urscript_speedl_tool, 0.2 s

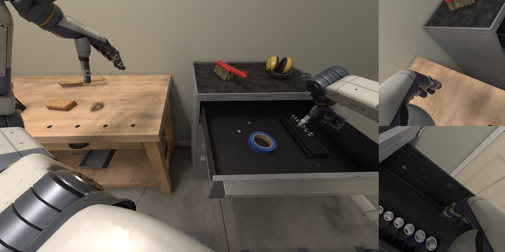R 533 369 396, 0 100 0, 100 0 -1, 96, tips 15 -8 124, 21 102 125, 4 103 125, -12 103 122, -28 100 104. L -260 150 400, 0 100 0, -47 0 -88, 96, tips 15 12 123, 21 -106 124, 4 -106 125, -13 -107 122, -28 -104 102. Base. Head 28 44. Camera 466, 0 69 72, 100 0 0

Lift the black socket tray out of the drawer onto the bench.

speedl(in_tool([0.009, 0.002, 0.021, 0.00, 0.09, 0.00]), a=5) # right
rq_move(1) # right
set_thumb([0.000, 0.000, 0.000]) # right
set_index([0.000, 0.000, 0.000]) # right
set_middle([0.000, 0.000, 0.000]) # right
set_ring([0.000, 0.000, 0.000]) # right
set_little([0.000, 0.000, 0.000]) # right
speedl(in_tool([0.000, 0.000, 0.000, 0.00, 0.00, 0.00]), a=5) # left
rq_move(0) # left
set_thumb([0.000, 0.000, 0.000]) # left
set_index([0.000, 0.000, 0.000]) # left
set_middle([0.000, 0.000, 0.000]) # left
set_ring([0.000, 0.000, 0.000]) # left
set_little([0.000, 0.000, 0.000]) # left
set_base([0.000, 0.000, 0.00])
set_head([0.00, 0.00])
